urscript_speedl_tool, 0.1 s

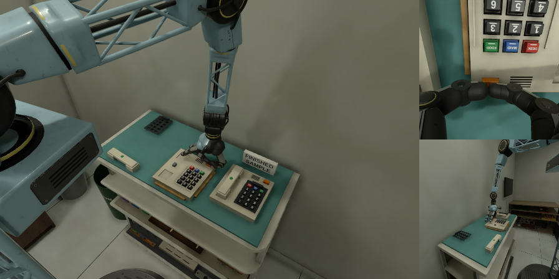R 24 847 763, -5 100 3, -84 -6 54, 0, tips 0 -13 155, 30 124 157, 0 8 157, -30 121 160. Base. Camera 896, 2 68 74, 100 -3 0

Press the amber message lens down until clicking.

speedl(in_tool([-0.002, 0.003, -0.021, 0.00, 0.00, 0.00]), a=5)
rq_move(255)
set_thumb([0.000, -0.031, -0.002])
set_index([0.000, 0.000, 0.000])
set_middle([0.000, 0.036, -0.001])
set_ring([0.000, 0.000, 0.000])
set_base([0.000, 0.000, 0.00])
